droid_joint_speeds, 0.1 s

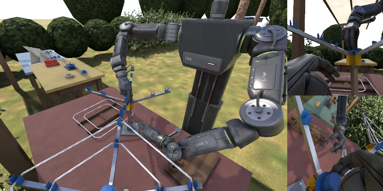R joints 97 74 -125 118 105 -34 -43, 401 -240 248, -1 -1 -100, 33 94 -2, 24, tips 12 20 104, 20 57 105, 5 57 105, -8 35 47, -18 35 43. L joints 56 22 -108 66 17 45 79, 423 -66 160, -41 -74 -53, -52 67 -53, 40, tips 12 -13 105, 20 -66 105, 5 -65 105, -9 -34 55, -18 -33 50. Torso joints 840. Base. Camera 774 274 641, -59 -62 -52, -72 69 1

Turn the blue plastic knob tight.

[-0.44, 0.15, 0.36, 0.55, -2.73, -0.31, 3.61, 0.88, 0.000, 0.000, 0.000, 0.000, 0.000, 0.000, 0.000, 0.000, 0.000, 0.000, 0.000, 0.000, 0.000, 0.000, 0.000, 0.00, 0.01, 0.01, 0.01, -0.01, -0.01, 0.00, 0.50, 0.000, 0.000, 0.000, 0.000, 0.000, 0.000, 0.000, 0.000, 0.000, 0.000, 0.000, 0.000, 0.000, 0.000, 0.000, -0.001, 0.000, 0.000, 0.00]
